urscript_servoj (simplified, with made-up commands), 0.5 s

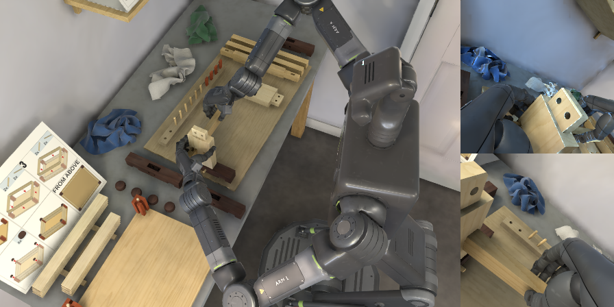R joints -53 140 39 119 56 -53 101, 480 -213 135, 0 0 -100, 99 -16 0, 15, tips 15 32 124, 21 62 126, 4 62 126, -12 60 121, -28 59 109. L joints 47 28 -57 94 87 -26 44, 493 -77 159, -24 -93 -27, -97 25 -1, 74, tips 16 -2 124, 21 -91 126, 5 -92 125, -12 -92 122, -28 -89 109. Torso joints 288. Base. Camera 183 617 1223, 16 -53 -83, -97 -25 -3
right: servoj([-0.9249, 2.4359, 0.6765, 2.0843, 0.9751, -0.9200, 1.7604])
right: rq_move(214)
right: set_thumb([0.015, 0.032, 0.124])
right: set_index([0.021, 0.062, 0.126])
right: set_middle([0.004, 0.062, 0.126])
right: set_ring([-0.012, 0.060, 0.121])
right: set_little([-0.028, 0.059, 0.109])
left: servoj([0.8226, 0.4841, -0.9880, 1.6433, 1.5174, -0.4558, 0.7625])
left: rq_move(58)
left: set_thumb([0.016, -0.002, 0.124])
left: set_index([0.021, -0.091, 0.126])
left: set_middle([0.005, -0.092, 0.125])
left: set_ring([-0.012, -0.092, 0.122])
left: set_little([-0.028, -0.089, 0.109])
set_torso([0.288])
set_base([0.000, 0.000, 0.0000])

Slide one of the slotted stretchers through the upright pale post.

right: servoj([-0.9243, 2.4377, 0.6776, 2.0833, 0.9783, -0.9172, 1.7588])
right: rq_move(191)
right: set_thumb([0.015, 0.027, 0.124])
right: set_index([0.022, 0.068, 0.125])
right: set_middle([0.004, 0.067, 0.126])
right: set_ring([-0.012, 0.066, 0.121])
right: set_little([-0.028, 0.065, 0.109])
left: servoj([0.8196, 0.4824, -0.9913, 1.6387, 1.5180, -0.4580, 0.7580])
left: rq_move(97)
left: set_thumb([0.013, -0.035, 0.121])
left: set_index([0.020, -0.073, 0.126])
left: set_middle([0.004, -0.082, 0.124])
left: set_ring([-0.011, -0.088, 0.122])
left: set_little([-0.028, -0.088, 0.109])
set_base([0.000, 0.000, 0.0002])
